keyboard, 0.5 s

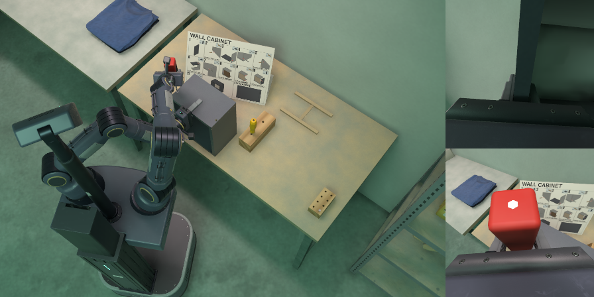R -266 1513 1118, 6 61 79, 100 -1 -6, 42. L -168 1652 1051, 65 0 76, 0 100 0, 16. Base. Camera 1924, -4 89 45, 100 4 0

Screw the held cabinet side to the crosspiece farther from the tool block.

R> f3 x10 L> x16
